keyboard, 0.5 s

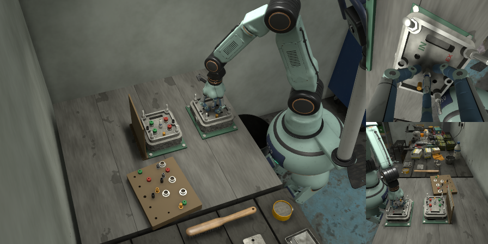R 136 1207 1228, 0 100 -1, 97 0 24, 28, tips 0 -22 146, 19 11 146, -19 11 147. Base. Camera 1287, 0 73 69, 100 -1 0

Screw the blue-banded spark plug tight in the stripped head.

> k1 q55
